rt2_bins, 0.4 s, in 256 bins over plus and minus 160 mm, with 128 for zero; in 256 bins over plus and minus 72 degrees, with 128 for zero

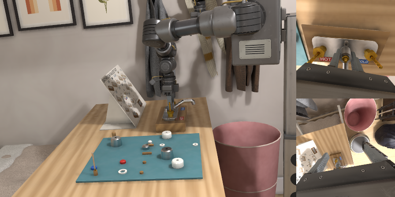R 380 -400 410, 0 0 -100, -97 -24 0, 110. L 469 -20 88, 0 0 -100, 9 -100 0, 31. Base. Camera -57 1492 575, 38 -89 -26, -92 -37 -10

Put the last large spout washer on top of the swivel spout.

0 128 128 128 128 128 128 0 128 128 127 128 128 128 148 128 128 128
